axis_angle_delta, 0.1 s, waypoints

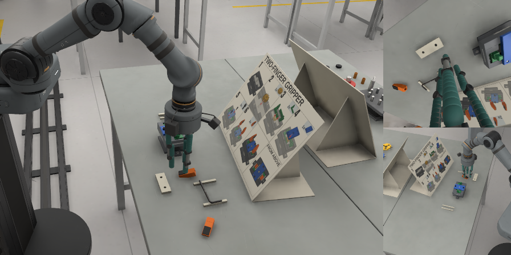R 584 -186 46, 0 -1 -100, -53 85 -1, 37. Base. Camera 571 -1046 777, 4 82 -57, 100 -1 6

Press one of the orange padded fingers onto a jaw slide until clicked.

position: 0.0 0.0 0.0; rotation: 0.69 0.71 0.09 0.2
base: 0.0 0.0 0.0
